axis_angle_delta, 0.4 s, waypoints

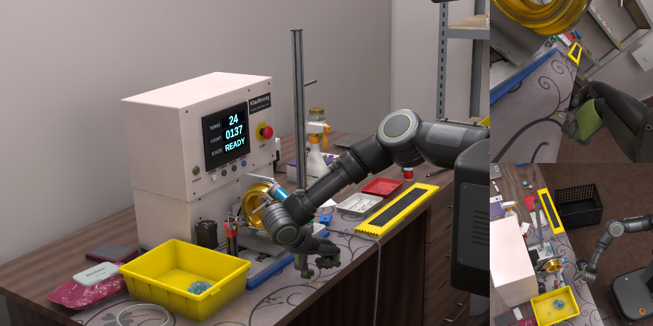R 511 -176 31, -2 -11 -99, -14 -98 11, 11, tips 19 32 97, 21 68 97, 6 50 71, -12 46 64, -26 44 58. Camera -223 962 763, 60 -73 -32, -79 -61 -6

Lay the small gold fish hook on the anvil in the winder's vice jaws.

position: 0.7 -0.2 -2.5; rotation: -0.59 -0.35 -0.73 0.7; gripper: 1.0; thumb: 0.0 0.0 0.0; index: 0.0 0.0 0.0; middle: 0.0 0.0 0.0; ring: 0.0 0.0 0.0; little: 0.0 0.0 0.1
